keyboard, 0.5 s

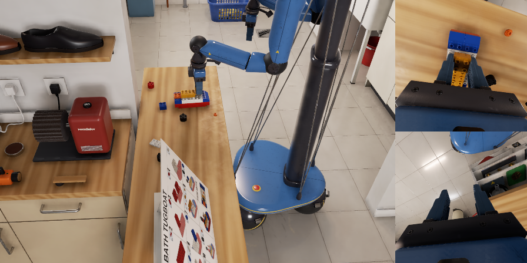R 265 877 1722, 0 100 0, -22 0 -97, 50. L 2 958 1362, 0 100 0, 12 0 -99, 31. Base. Camera 1034, 0 67 75, 100 0 0

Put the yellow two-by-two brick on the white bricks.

L> a1 f14 x29
